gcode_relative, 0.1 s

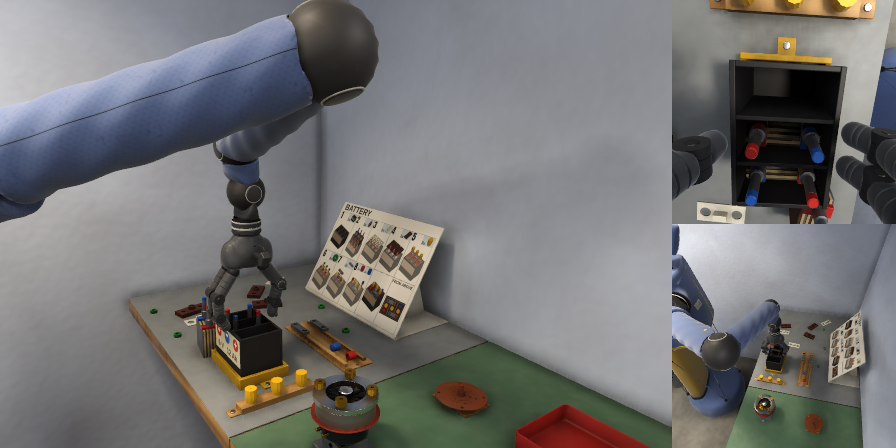R 604 -273 127, 0 1 -100, -96 29 1, 91, tips 0 -58 176, 15 56 178, -15 55 178. Base. Camera -54 -1042 558, 76 61 -23, 63 -78 1

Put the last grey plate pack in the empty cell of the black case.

G91 G1 X0.0 Y0.0 Z6.4 A0.0 B0.0 C0.0 S91.0
